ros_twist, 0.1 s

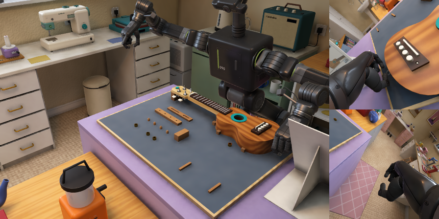R 424 -385 179, 0 0 -100, 100 0 0, 10, tips 18 29 107, 18 65 107, 6 44 74, -10 40 66, -22 39 59. L 417 501 31, 0 0 -100, -100 -1 0, 8, tips 17 -30 106, 18 -64 108, 7 -44 74, -10 -40 66, -21 -39 60. Base. Camera 1245 870 686, -55 -66 -51, -77 64 -1

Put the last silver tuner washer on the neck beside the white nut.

right_twist: {linear: {x: 0.000, y: 0.000, z: 0.000}, angular: {x: 0.00, y: 0.00, z: 0.00}}
right_gripper: {position: 0.011}
right_thumb: {thumb_x: 0.000, thumb_y: 0.000, thumb_z: 0.000}
right_index: {index_x: 0.000, index_y: 0.000, index_z: 0.000}
right_middle: {middle_x: 0.000, middle_y: 0.000, middle_z: 0.000}
right_ring: {ring_x: 0.000, ring_y: 0.000, ring_z: 0.000}
right_little: {little_x: 0.000, little_y: 0.000, little_z: 0.000}
left_twist: {linear: {x: -0.001, y: -0.003, z: -0.048}, angular: {x: 0.00, y: 0.00, z: 0.00}}
left_gripper: {position: 0.009}
left_thumb: {thumb_x: 0.000, thumb_y: 0.000, thumb_z: 0.000}
left_index: {index_x: 0.000, index_y: 0.000, index_z: 0.000}
left_middle: {middle_x: 0.000, middle_y: 0.000, middle_z: 0.000}
left_ring: {ring_x: 0.000, ring_y: 0.000, ring_z: 0.000}
left_little: {little_x: 0.000, little_y: 0.000, little_z: 0.000}
cmd_vel: {linear: {x: 0.000, y: 0.000}, angular: {z: 0.00}}
